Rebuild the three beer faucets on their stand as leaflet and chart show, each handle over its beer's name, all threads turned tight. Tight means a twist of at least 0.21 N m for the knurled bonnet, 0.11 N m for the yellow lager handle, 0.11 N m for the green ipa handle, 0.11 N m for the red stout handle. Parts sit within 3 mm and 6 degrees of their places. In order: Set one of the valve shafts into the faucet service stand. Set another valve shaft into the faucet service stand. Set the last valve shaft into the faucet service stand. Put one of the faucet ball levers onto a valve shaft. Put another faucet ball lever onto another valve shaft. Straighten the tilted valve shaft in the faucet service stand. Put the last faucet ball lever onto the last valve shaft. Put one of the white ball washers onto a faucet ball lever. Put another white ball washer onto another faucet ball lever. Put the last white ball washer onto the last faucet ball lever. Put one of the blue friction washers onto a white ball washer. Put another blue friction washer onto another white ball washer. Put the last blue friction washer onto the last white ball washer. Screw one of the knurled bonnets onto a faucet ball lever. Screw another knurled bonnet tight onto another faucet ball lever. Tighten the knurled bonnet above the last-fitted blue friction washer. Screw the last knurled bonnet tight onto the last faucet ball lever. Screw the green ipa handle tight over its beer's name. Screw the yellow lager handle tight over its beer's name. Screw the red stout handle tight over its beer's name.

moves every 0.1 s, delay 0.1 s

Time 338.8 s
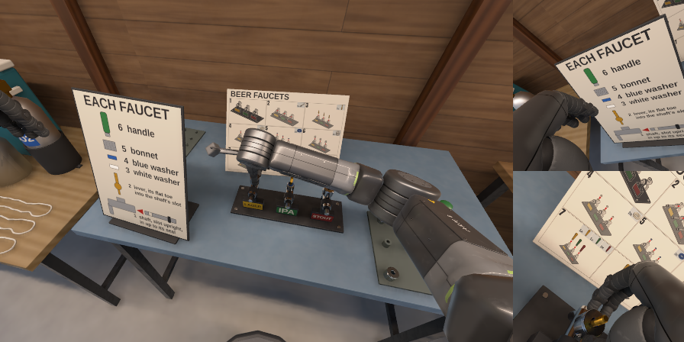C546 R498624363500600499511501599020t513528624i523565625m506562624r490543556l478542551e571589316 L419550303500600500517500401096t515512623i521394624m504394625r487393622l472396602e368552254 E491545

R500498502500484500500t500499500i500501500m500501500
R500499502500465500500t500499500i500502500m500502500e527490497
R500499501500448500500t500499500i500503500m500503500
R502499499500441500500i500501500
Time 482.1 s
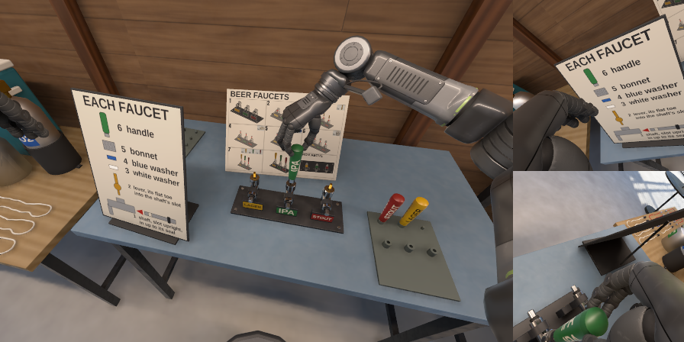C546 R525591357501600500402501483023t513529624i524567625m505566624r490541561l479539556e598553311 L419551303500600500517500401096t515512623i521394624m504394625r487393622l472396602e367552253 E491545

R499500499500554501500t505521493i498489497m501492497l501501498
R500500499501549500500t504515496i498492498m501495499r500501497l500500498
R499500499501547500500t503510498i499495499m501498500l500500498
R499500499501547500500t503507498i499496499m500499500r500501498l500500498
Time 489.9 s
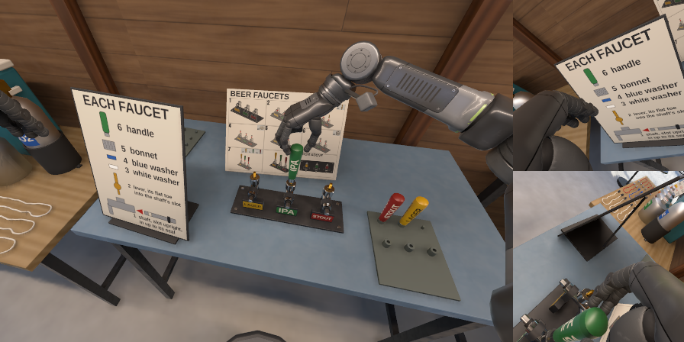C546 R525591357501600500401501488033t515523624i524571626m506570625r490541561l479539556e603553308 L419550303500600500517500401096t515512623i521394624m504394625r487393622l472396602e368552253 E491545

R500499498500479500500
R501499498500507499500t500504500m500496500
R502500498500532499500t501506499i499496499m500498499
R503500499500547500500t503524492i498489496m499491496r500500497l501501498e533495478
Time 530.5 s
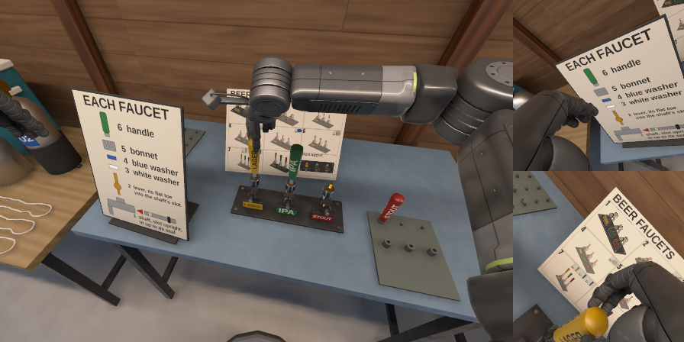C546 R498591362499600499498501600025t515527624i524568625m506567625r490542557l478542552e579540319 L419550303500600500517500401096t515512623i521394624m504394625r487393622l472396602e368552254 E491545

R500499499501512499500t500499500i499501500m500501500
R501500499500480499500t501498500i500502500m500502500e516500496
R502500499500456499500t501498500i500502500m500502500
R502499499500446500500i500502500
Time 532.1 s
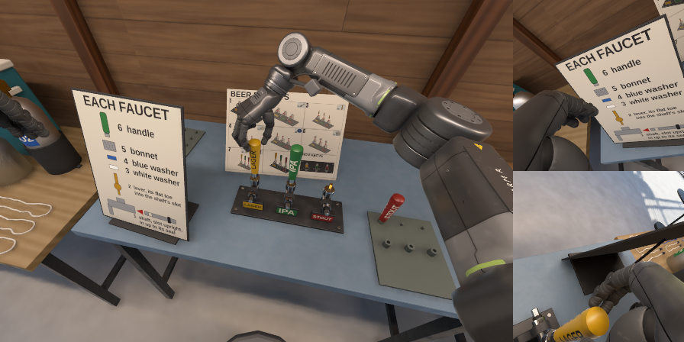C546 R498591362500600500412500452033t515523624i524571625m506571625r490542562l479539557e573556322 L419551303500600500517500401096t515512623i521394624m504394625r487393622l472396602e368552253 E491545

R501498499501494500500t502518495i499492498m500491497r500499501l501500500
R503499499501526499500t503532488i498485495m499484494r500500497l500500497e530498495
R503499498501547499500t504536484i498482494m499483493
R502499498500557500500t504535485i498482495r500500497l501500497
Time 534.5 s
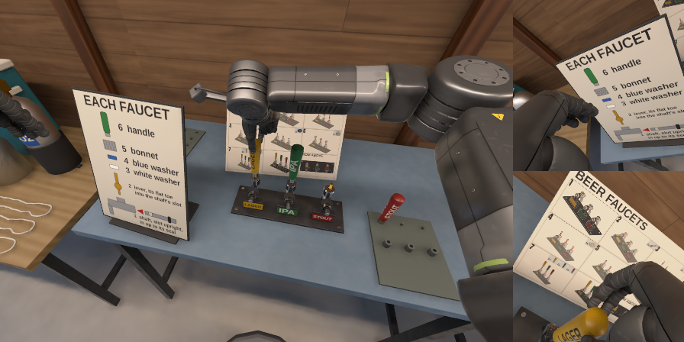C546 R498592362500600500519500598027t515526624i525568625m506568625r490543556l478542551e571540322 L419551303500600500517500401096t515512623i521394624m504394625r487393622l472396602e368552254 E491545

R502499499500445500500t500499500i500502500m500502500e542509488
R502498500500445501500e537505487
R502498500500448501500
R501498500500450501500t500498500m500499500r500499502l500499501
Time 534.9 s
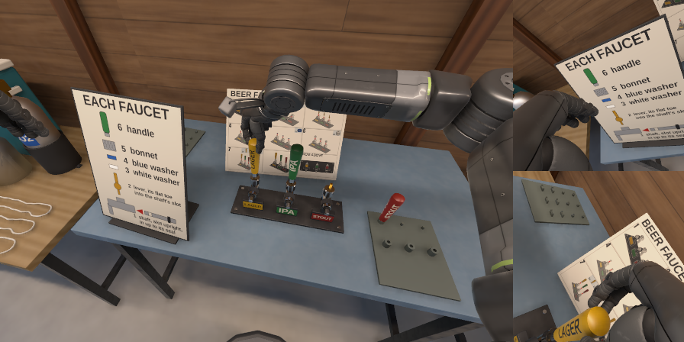C546 R498592362501600500450501587031t515525624i525570625m506571625r490543556l478542551e585543318 L419550303500600500517500401096t515512623i521394624m504394625r487393622l472396602e368552254 E491545

R501498500500452501500m500499500r500498502l500499502
R501498500500453501500i499500500r500499504l500499503
R501498500500453501500r500500504l500500503e491511505
R501498499500451501500m500501500r500500504l500500503
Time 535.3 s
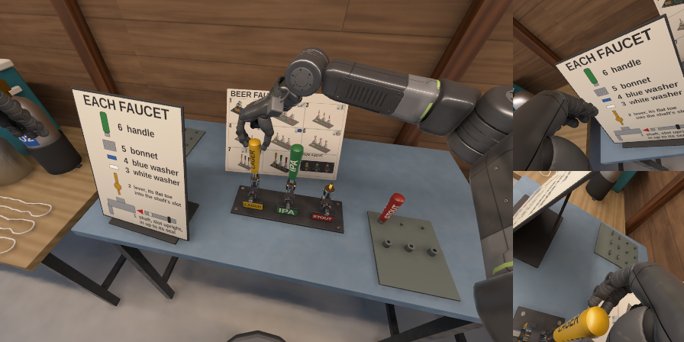C546 R498592362501600500408501538032t515523624i524571625m506570625r490541559l478541554e589548316 L419550303500600500517500401096t515512623i521394624m504394625r487393622l472396602e368552253 E491545

R501498500500448501500r500500503
R501499499500445500500
R500499500500442500500r500500502l501500501e445504516
R500498499500446500500t500503500m500497500r500499503l501498503
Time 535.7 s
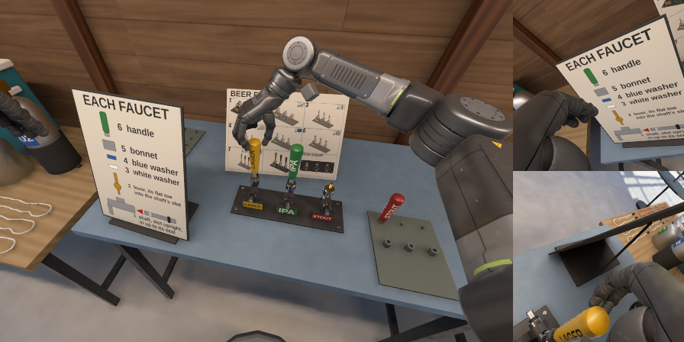C546 R498591362500600500405500469033t515523624i524571625m506571625r490541563l478541556e578553321 L419550303500600500517500401096t515512623i521394624m504394625r487393622l472396602e368552253 E491545

Rt500505500m500495500
R501499498500497500500l501499502
R503499499501529499500t501508498i500496499m500497499e533499494
R503500499501548499500t503525492i499487497m500490496r500500498l501501498
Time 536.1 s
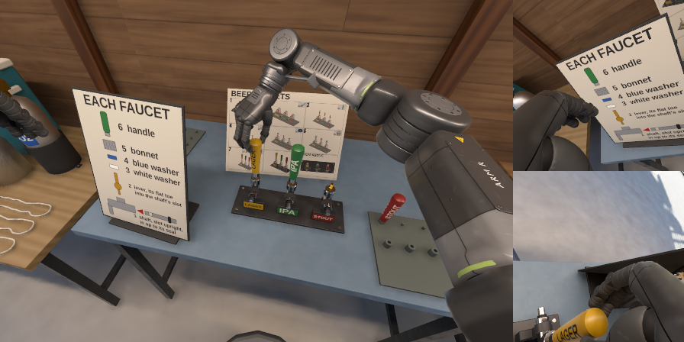C546 R498591362499600500419499441029t514525625i524571625m506567625r490540566l479539559e566553323 L419551303501600500517500401096t515512623i521394624m504394625r487393622l472396602e369552253 E491545

R503499498501556500500t506539483i498480494m500482492r500500497
R501499498500555501500t506540480i497479493m499479490l501500497e544484484
R500499497500552501500t507541480i497477493m499478490r500500497l500500498
R500499497500547501500t507539481r500500497l500500498
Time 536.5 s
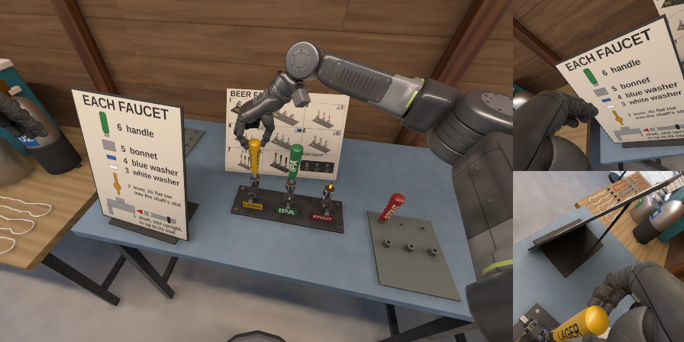C546 R498592362501600500401501510023t514530623i524568625m505567625r490540563l479539557e583551319 L419550303500600500517500401096t515512623i521394624m504394625r487393622l472396602e368552253 E491545

R499499497501544500500t506536483i497479493m500481491l500500498
R499499498501544500500t507531487i496483495m500484494r500500497l501501498e502475495
R499500498501544500500t507525491i496486496m500487495l501501498e496483499
R499500498501545500500t507520494i497489497m500490497r500501497l500501498e489499505
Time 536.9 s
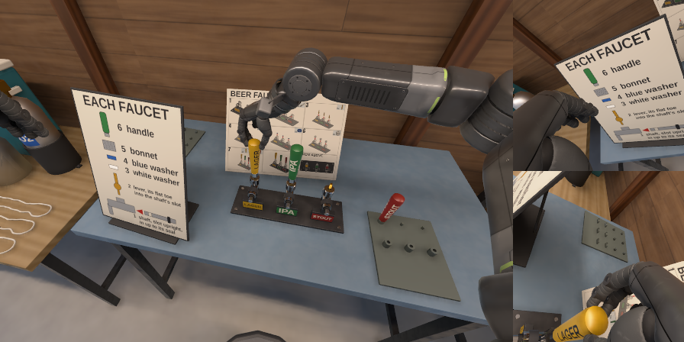C546 R498591362500600500424501565023t513529624i525568625m506566625r490540560l479540554e589542315 L419550303500600500517500401096t515512623i521394624m504394625r487393622l472396602e368552253 E491545

R499500498500550500500t505516495i498491497m500492497l500500498e480505510
R499500498500556500500t505514497i498492498m500493498r500501498l500501498
R499500498501560500500t504513496
R499500499502557499500t506519494i498489497m500491496r500501499
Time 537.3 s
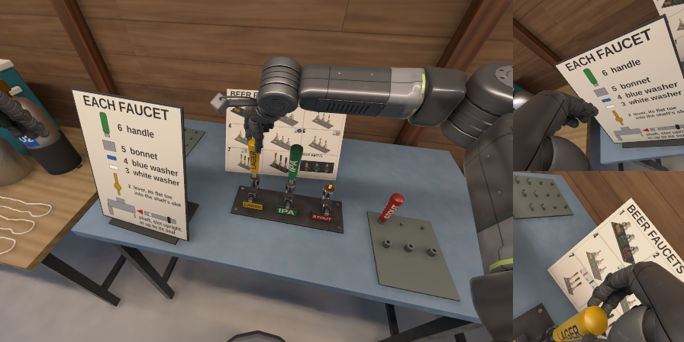C546 R498592362500600499483501599024t513528624i524568625m506566625r490541557l478541551e582541318 L419551303500600500517500401096t515512623i521394624m504394625r487393622l472396602e368552253 E491545

R499499499502537499500t508522493i498487497m500490496e467493507
Rt511526491i497485496m500488495r500502499
Rt512528490m499487495
R501499499500501500500t513527490i497485495
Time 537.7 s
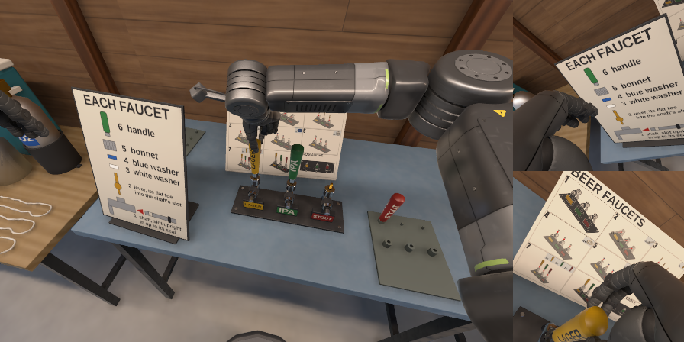C546 R498592362500600500525500597023t509529623i524568625m506566625r490543556l478542551e570539321 L419550303500600500517500401096t515512623i521394624m504394625r487393622l472396602e368552254 E491545

Rt514526491
Rt514523492i497487496m500489496
R500499499500499500500t507511497i498494498m500495498
R500499499500495500500t499500500i500500501m501500500
R500499500500483500500t500499500i500501500m500501500
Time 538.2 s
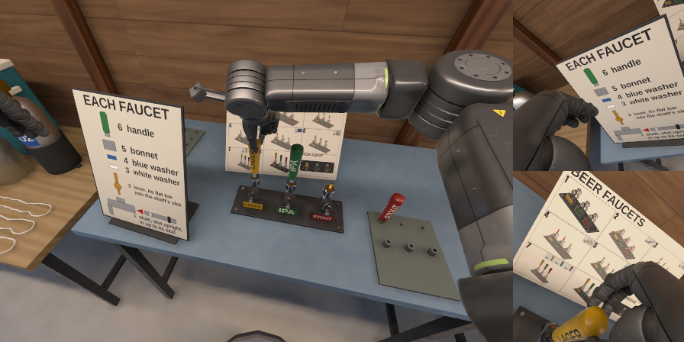C546 R498592362500600500525500597023t510529623i524568625m505566625r490543556l478542551e570539321 L419550303500600500517500401096t515512623i521394624m504394625r487393622l472396602e368552254 E491545

R500499499500468500500t500499500i500501500m500502500
R501499499500458500500t501499500i500502500m500502500
R502499499501455501500t500498500i500503500m500502500e534507490
R502498500501466501500t500498500
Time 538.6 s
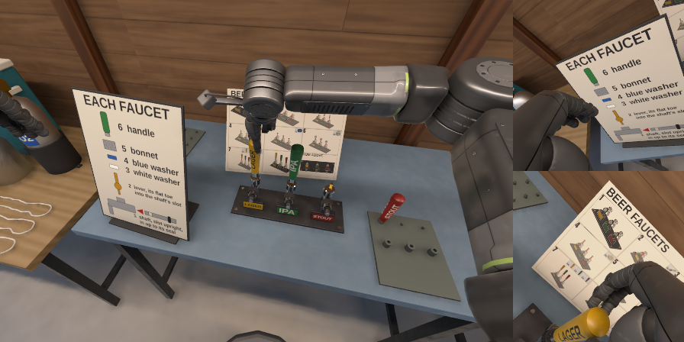C546 R498592362501600499488501599028t509526624i524570626m505569625r490543556l478542551e579541319 L419550303501600500517500401096t515512623i521394624m504394625r487393622l472396602e368552253 E491545

R502498499501482501500i500500499
Rt501498500i500499500r500499502l500499501
Rt506500501m501500500r500499506l501497504
R500499499t506504501i499496500m501495500r500497510l501498509
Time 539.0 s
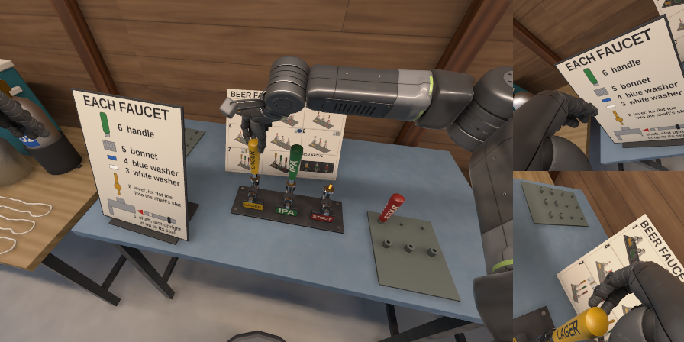C546 R498592362500600500458500591031t509524624i524571625m505570625r490543556l478541551e585542317 L419551303500600500517500401096t515512623i521394624m504394625r487393622l472396602e368552253 E491545

Ri499495500
Rt501500500i500495500m500499500l500500504
Rt501502499i500499500m500498499
Rt502521494i499492497m499490496r500500498l500500499
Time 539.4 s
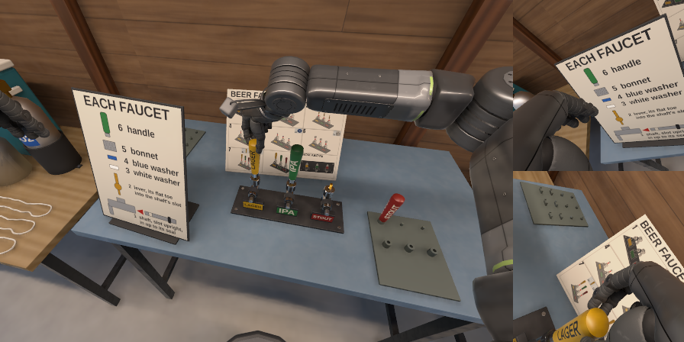C546 R498592362500600501458500591028t515524625i524568626m506568626r490540566l479539560e585542317 L419551303500600500517500401096t515512623i521394624m504394625r487393622l472396602e368552253 E491545

Rt504536487i498485495m499483493r500500497l500500497
Rt503533487i498485495r500500497l501500497
Rt503531488r500500497
R501499500500505500500r500500497l501501497
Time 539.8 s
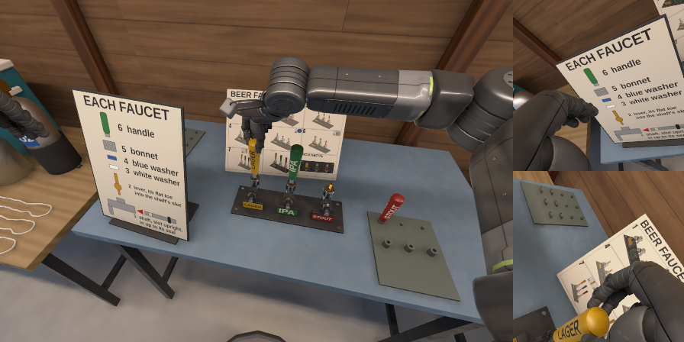C546 R498592362500600500458500591024t515528624i524567625m506567625r490540563l479539557e585542317 L419551303500600500517500401096t515512623i521394624m504394625r487393622l472396602e368552253 E491545

R501499500500512500500r500500497
R501499499500518500500t503529489i498486496m500485494r500500497l500500498
R501499499500520500500r500500497l500500498
R501499499500521500500t506530488i497486495m500484493l500500498
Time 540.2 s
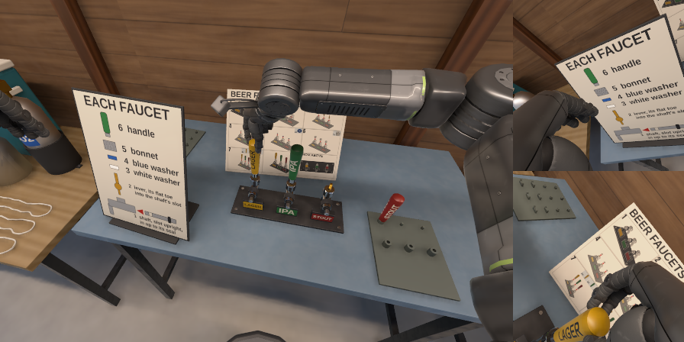C546 R498592362500600500474500597023t511528624i525566625m506567625r491540559l479540554e583542318 L419551303500600500517500401096t515512623i521394624m504394625r487393622l472396602e368552254 E491545

R502499500500521500500t509531487i497485495m499483493r499501498l500501498
R503499499500521500500t511531488i497486496m499482493e483493504
R503498499500521500500t513530489i497487496r500501499l500501499
R503498499500521499500t515529489i497488496m500483493r500502499l500501499
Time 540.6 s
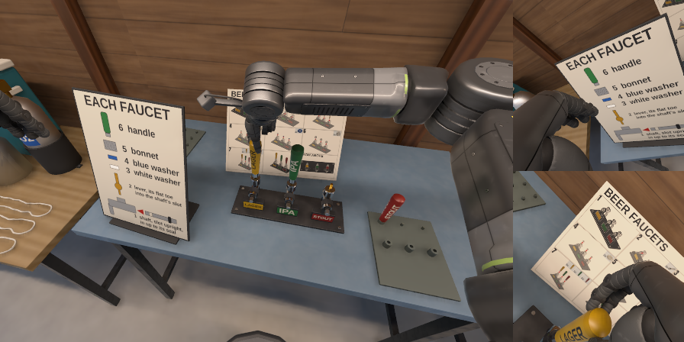C546 R498592362500600500501500600022t506529623i525564625m506568625r490541557l479541552e577541320 L419551303501600500517500401096t515512623i521394624m504394625r487393622l472396602e368552253 E491545

R504498499500521499500t517526491i497490497m499485494
R504498499500517500500t519523492i496491497m499487495
Rt516521494r500501499
Rt515519494m500493498
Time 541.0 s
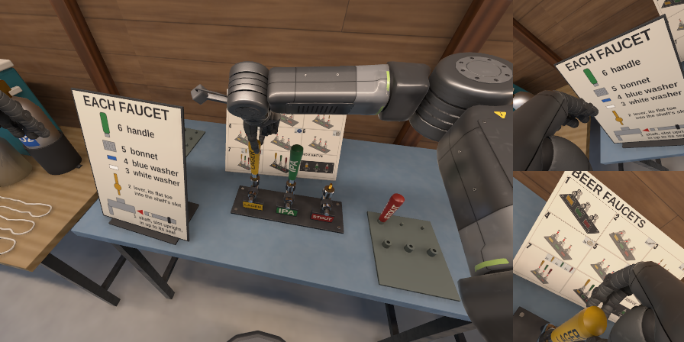C546 R499592362500600500525500597020t511529623i524567625m506562624r490542556l478541551e571539321 L419551303500600500517500401096t515512623i521394624m504394625r487393622l472396602e368552253 E491545

R496498499500500500500t512520493i498487496m500498499
Rt511520494m500499500
R496498500t511519494
Rt508514496i499490497
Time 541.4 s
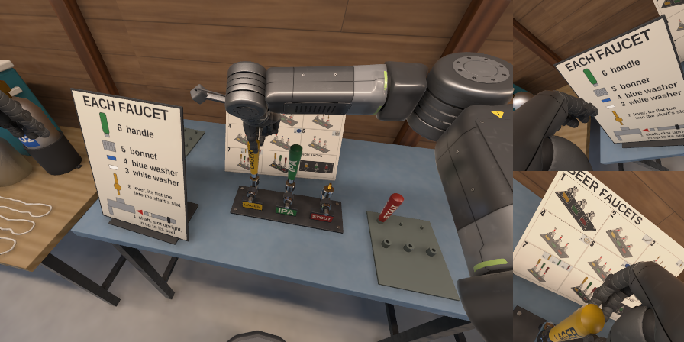C546 R499592362501600500526500596020t512530624i523568625m506561623r490543556l478541551e570539322 L419551303500600500517500401096t515512623i521394624m504394625r487393622l472396602e368552253 E491545

Rt503504499i500497499m500499499
Rt500499500i500501500m500501500
Rt501499500i500502500m500502500
Rt501499500i500502500m500502500
Rt502499500i500503500m500502500
Rt503494500i500506500m500506500r500499502l500499501
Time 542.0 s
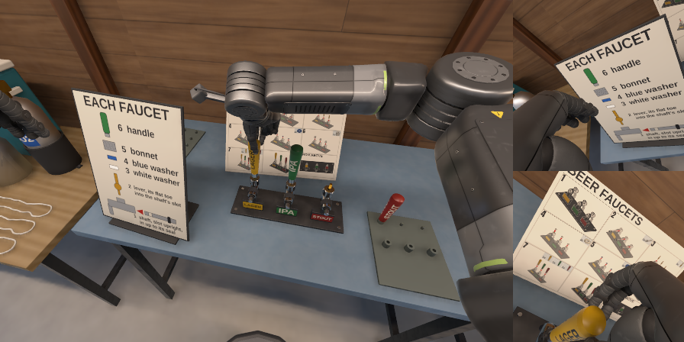C546 R499592362501600500527500596026t511526624i524570625m506564624r490543556l478541551e570539322 L419551303500600500517500401096t515512623i521394624m504394625r487393622l472396602e368552253 E491545

Rt504491500i500506500m501511501r500499504l500499503
Rt504492500i500503500m501511501l501498506
Rt502497500m500505501r500499506
Ri500499500r500500504l500500503
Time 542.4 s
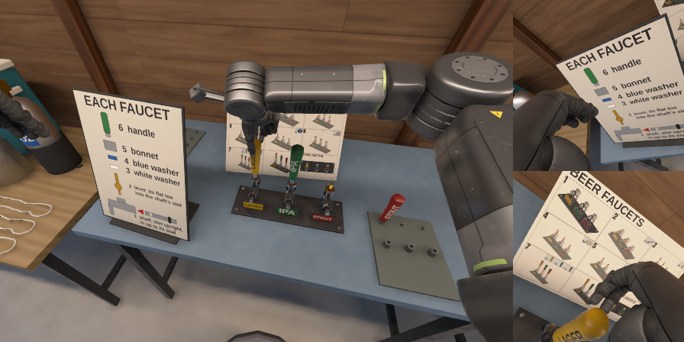C546 R498592362500600500526500597042t515518624i524576625m506575625r490542559l478540554e570539321 L419551303501600500517500401096t515512623i521394624m504394625r487393622l472396602e368552253 E491545

Rr499501503l500500503
Rr500500502l500500502
hold
Rl500500501
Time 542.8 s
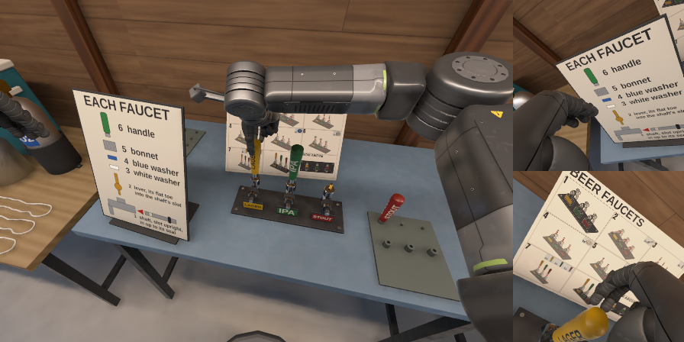C546 R498592362500600500526500597043t515518624i524575625m506576625r490541564l478539559e570539322 L419551303500600500517500401096t515512623i521394624m504394625r487393622l472396602e368552253 E491545

Rr500499501
R501493499
R501484499r500499501
R501474499
R502469499500499500500t500499500i500501500m500501500
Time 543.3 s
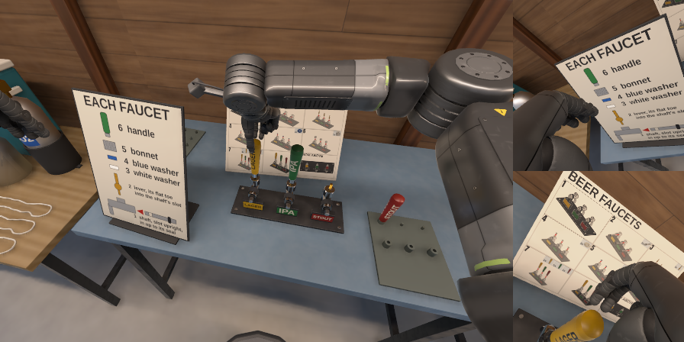C546 R498588362500600500526500597043t515518624i524575625m506576625r490540566l478539559e570538321 L419551303500600500517500401096t515512623i521394624m504394625r487393622l472396602e368552253 E491545

R509464499499495499500e510482493
R520461501499489499500e522481489
R534469504499485498500
R544488506498482498500
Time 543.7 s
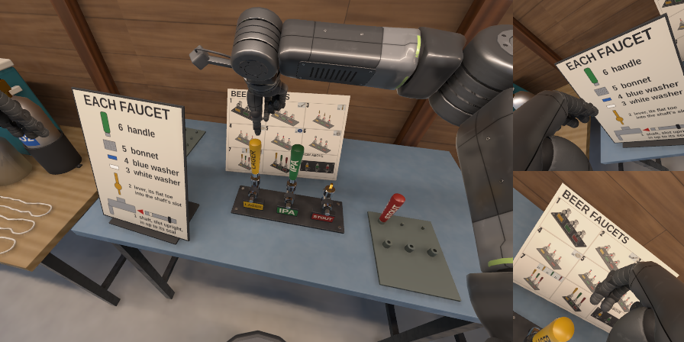C546 R503574362501600500516500599044t515517624i524576625m506577625r490540566l478539559e574531319 L419551303501600500517500401096t515512623i521394624m504394625r487393622l472396602e369552253 E491545

R550505509497481498500
R552515510497481498500
R551519509498481498500
R550521507498480499500e546520475
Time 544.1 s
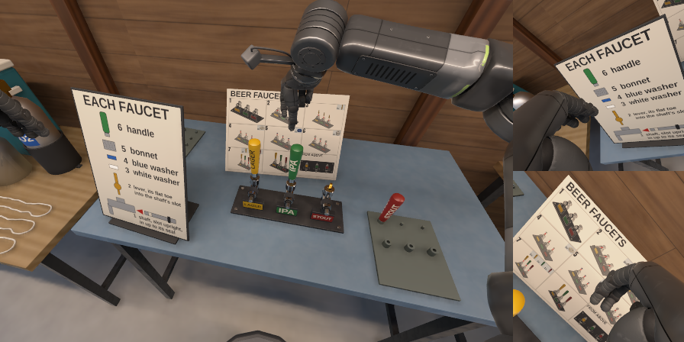C546 R522576366505600497491504600044t515517624i524576625m506577625r490540566l478539559e592535313 L419550303500600500517500401096t515512623i521394624m504394625r487393622l472396602e368552254 E491545

R549522504498480500500e542518473
R549521502499480500500e539518471
R548521499499480500500e536519470
R547520496499480501500e531516470
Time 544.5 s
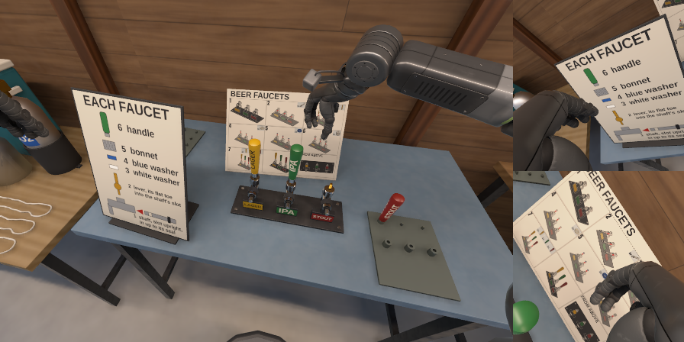C546 R541585368507600496464506593044t515517624i524576625m506577625r490540566l478539559e609543303 L419550303500600500517500401096t515512623i521394624m504394625r487393622l472396602e368552253 E491545

R546519493499481502500
R546519491499481502500
R545516488500480502500
R544516484500480501500
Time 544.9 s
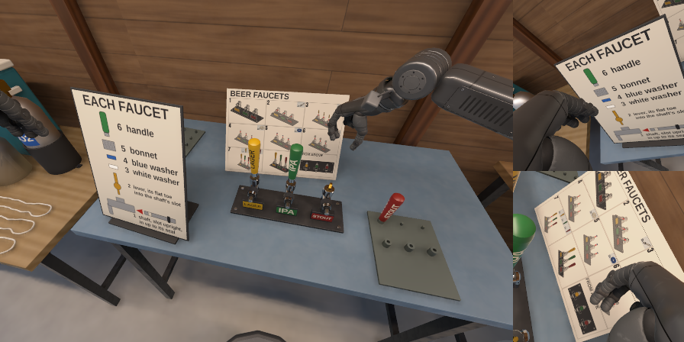C546 R559593366505600497441506580044t515517624i524576625m506577625r490540566l478539559e620549290 L419550303500600500517500401096t515512623i521394624m504394625r487393622l472396602e368552254 E491545

R545516481501480502500
R544517478500480502500
R545518475500480502500
R544518472500480502500
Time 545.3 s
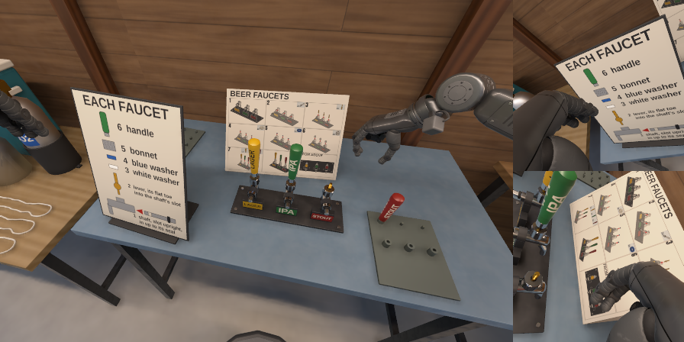C546 R577600359503600498421504561044t515517624i524576625m506577625r490540566l478539559e628553278 L419550303500600500517500401096t515512623i521394624m504394625r487393622l472396602e368552254 E491545

R543520470501481502500
R540524468501481502500
R531526472501484501500
R521527480500487501500
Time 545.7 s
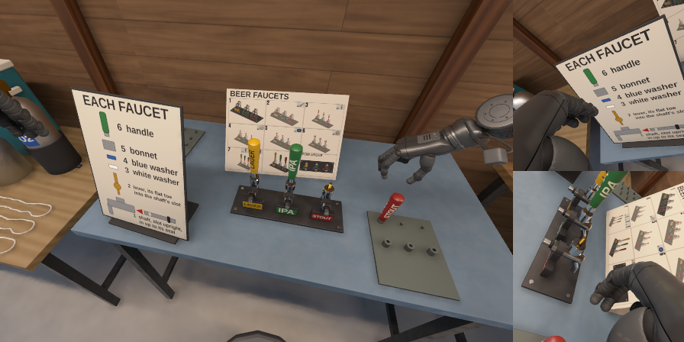C546 R593609347500600500408500539044t515517624i524576625m506577625r490540566l478539559e632555267 L419550303500600500517500401096t515512623i521394624m504394625r487393622l472396602e367552254 E491545

R511521489500492500500
hold
hold
hold
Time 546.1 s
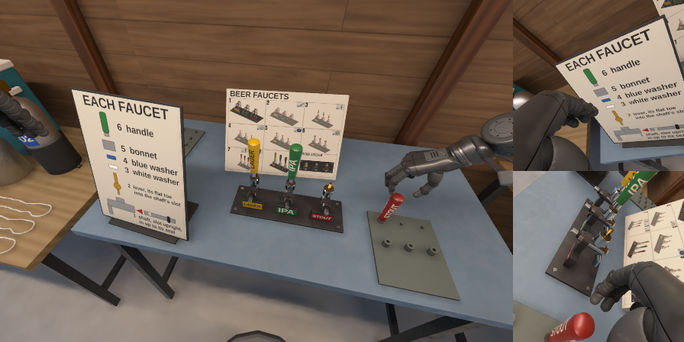C546 R598616343500600501405500531044t515517624i524576625m506577625r490540566l478539559e633556264 L419550303500600500517500401096t515512623i521394624m504394625r487393622l472396602e367552254 E491545

hold
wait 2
R498499500
R497499500
hold
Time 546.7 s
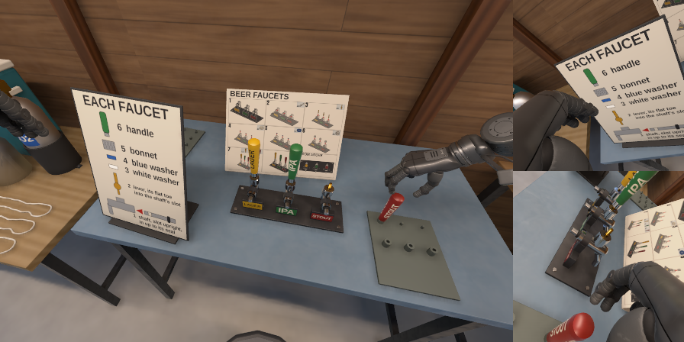C546 R597616343500600501405500531044t515517624i524576625m506577625r490540566l478539559e633556264 L419550303500600500517500401096t515512623i521394624m504394625r487393622l472396602e367552254 E491545

hold
hold
R499505500
R499510500499500500500
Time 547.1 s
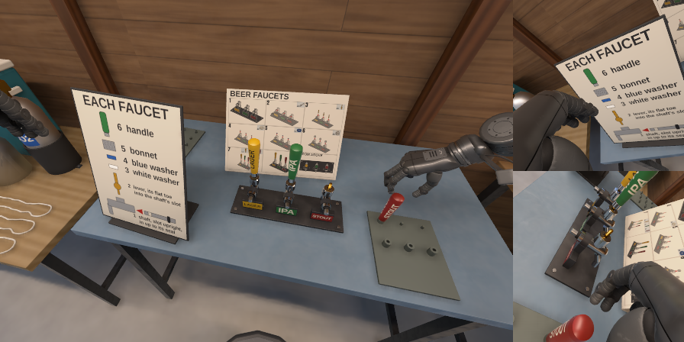C546 R597616343500600501405500531044t515517624i524576625m506577625r490540566l478539559e633556264 L419550303500600500517500401096t515512623i521394624m504394625r487393622l472396602e368552254 E491545

R499514500
R500513500
R500512499
R499510499
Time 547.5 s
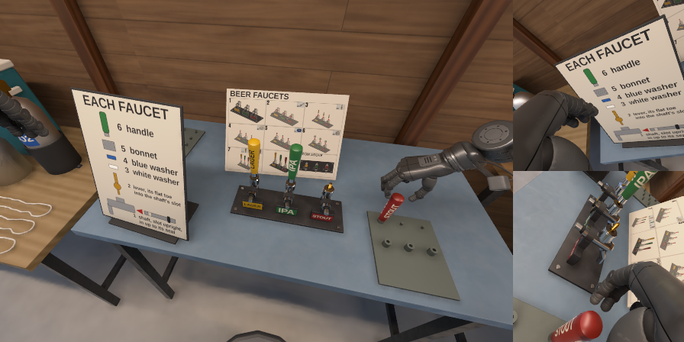C546 R597621343500600499405500531044t515517624i524576625m506577625r490540566l478539559e633556265 L419550303500600500517500401096t515512623i521394624m504394625r487393622l472396602e367552254 E491545

R499506500
hold
R499499500
Rt500502500i500497500m500497500
Rt500508500i500492500m500492500
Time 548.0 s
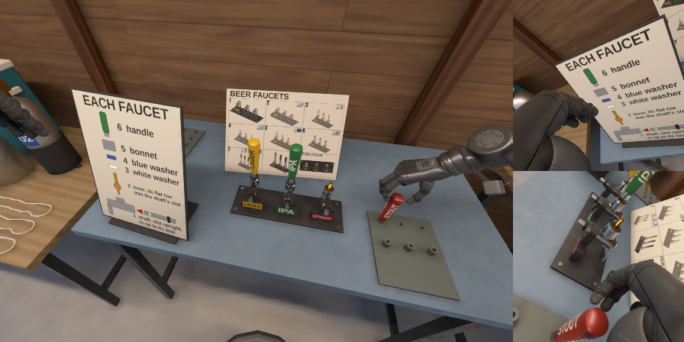C546 R597624343500600500405500531044t515517624i524576625m506577625r490540566l478539559e632557266 L419550303500600500517500401096t515512623i521394624m504394625r487393622l472396602e367552254 E491545

Rt500512500i500488500m500488500
Rt500510500i500493500m500490500
Rt500499501i500495500m500495500
Rt500503499i500498499m500498499
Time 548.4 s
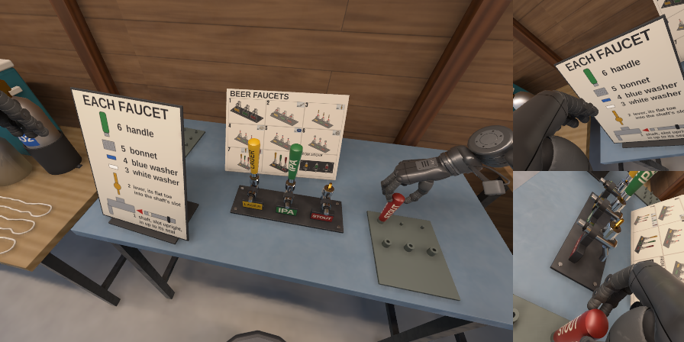C546 R597624343500600500405500531027t515525624i524567626m506567626r490540566l478539559e632557266 L419550303500600500517500401096t515512623i521394624m504394625r487393622l472396602e367552254 E491545

Rt501512497i499495499m500496498r500501498l501500498
Rt501520495i499493498m500493497r500500497
Rt501519494i499492497m500492496r500500497l501500497
Rt501520494i499489497m500489496r500500497
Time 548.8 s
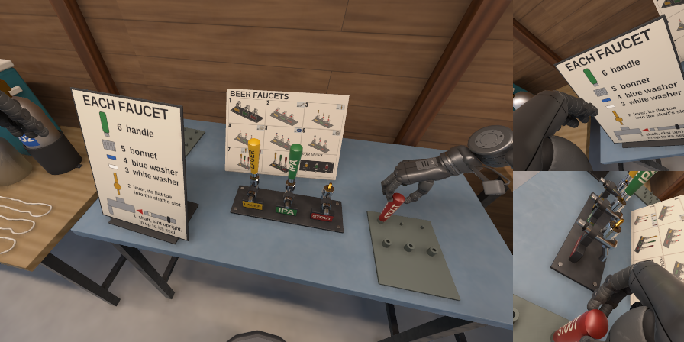C546 R597624343500600500405500531026t515526624i524566625m506567625r490540564l479539558e632557266 L419550303500600500517500401096t515512623i521394624m504394625r487393622l472396602e367552254 E491545

Rr500500497l500500498
Rt502519495r500500497l500500498
Rr500500497l500501498
hold
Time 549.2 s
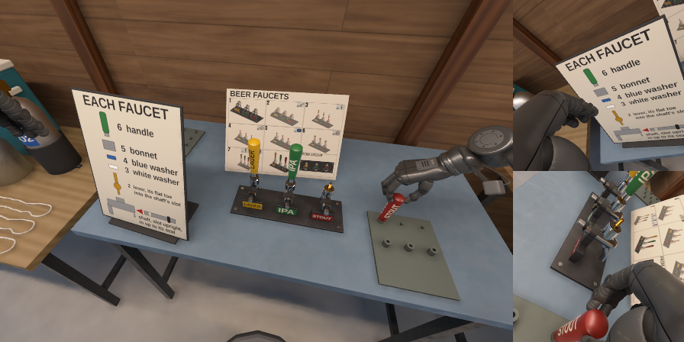C546 R597624343500600500405500531025t515526624i524565625m506566625r491540560l479539555e632557266 L419550303500600500517500401096t515512623i521394624m504394625r487393622l472396602e367552254 E491545

R499494500t502520494r500501498l500501498
R499486500
R498478500500499500500
R497474501500497500500r499501498l500501498
